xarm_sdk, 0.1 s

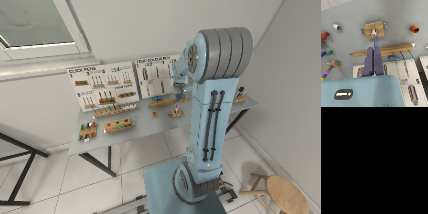R 460 -81 155, -8 -1 -100, -1 100 -1, 2. Camera 16 162 610, 65 -19 -73, -28 -96 0
arm.set_servo_cartesian([460.1, -80.5, 155.2, -179.6, -4.4, -179.7])
arm.set_gripper_position(21)

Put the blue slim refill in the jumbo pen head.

arm.set_servo_cartesian([461.3, -79.8, 150.2, -179.7, -4.4, -179.8])
arm.set_gripper_position(0)
